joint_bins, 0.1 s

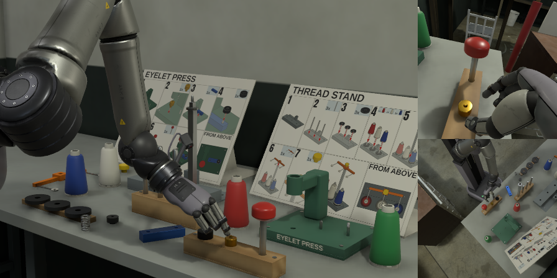R joints 136 -7 -3 131 96 42 41, 377 -303 72, 47 -33 -82, -57 -82 0, 22, tips 13 15 104, 13 63 105, 5 37 63, -8 34 56. Torso joints 743. Base. Camera -644 -742 461, 89 40 -20, 41 -91 1

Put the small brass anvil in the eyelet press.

123 129 126 124 126 127 130 69 128 128 128 128 128 128 128 128 128 128 128 128 128 128 128 128
